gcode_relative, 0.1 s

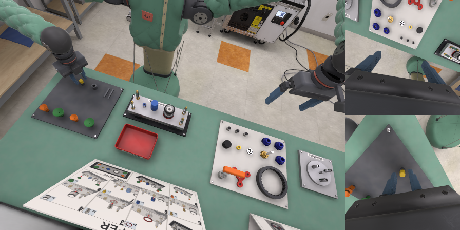R 592 -263 38, 0 0 -100, -82 57 0, 32. L 688 532 273, 0 0 -100, 0 -100 0, 110. Base. Camera 1011 140 678, -45 6 -89, -14 98 13

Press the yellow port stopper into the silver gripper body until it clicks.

T1 G91 G1 X0.5 Y-0.1 Z-0.5
